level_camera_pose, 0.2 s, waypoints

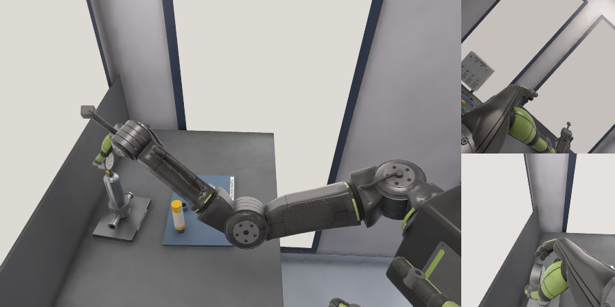R -326 589 688, -66 74 9, 15 2 99, 60, tips 15 9 125, 24 85 126, 6 85 126, -10 40 66, -21 39 60. L 147 347 188, -59 2 81, 79 23 57, 96, tips 15 12 123, 21 -106 124, 4 -106 125, -13 -107 122, -28 -104 102. Base. Camera 851, 0 65 76, 100 0 0
R419647422434574509515502599060t500500500i500500500m500500500r500500500l500500500 L537587297441502581579523557096t500500500i500500500m500500500r500500500l500500500 B500500500

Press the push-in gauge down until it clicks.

R419648422434574509515503599055t500504500i500496500m500495500l499500500
